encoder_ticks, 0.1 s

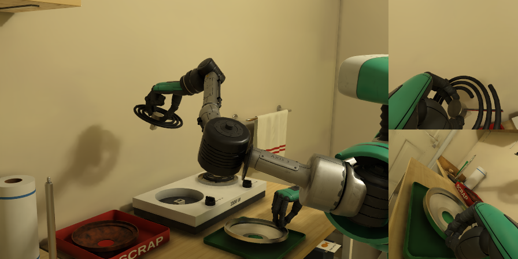R joints 76 85 -92 137 101 -16 -35, 370 -102 36, 17 37 -91, 39 82 41, 0, tips 16 42 123, 23 53 125, 6 53 125, -10 41 62, -21 40 56. L joints 115 29 -76 81 46 -80 57, 681 116 371, 43 7 -90, -89 -13 -44, 27, tips 15 -26 124, 24 -68 125, 6 -68 126, -10 -43 56, -22 -42 51. Torso joints 221. Base. Camera -132 1040 556, 58 -79 -18, -80 -59 1
2911,3011,1004,3607,3201,1862,1655,0,16,42,123,23,53,125,6,53,125,-10,41,62,-21,40,56,3352,2378,1180,2972,2577,1139,2702,27,15,-26,124,24,-68,125,6,-68,126,-10,-43,56,-22,-42,51,221,0,0,2048

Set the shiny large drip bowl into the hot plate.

2913,3012,1006,3608,3202,1860,1658,0,26,92,81,16,23,106,3,23,103,-10,41,59,-21,40,54,3353,2378,1181,2972,2577,1139,2702,12,17,-48,117,22,-58,123,6,-58,122,-10,-43,56,-21,-42,51,221,0,0,2048
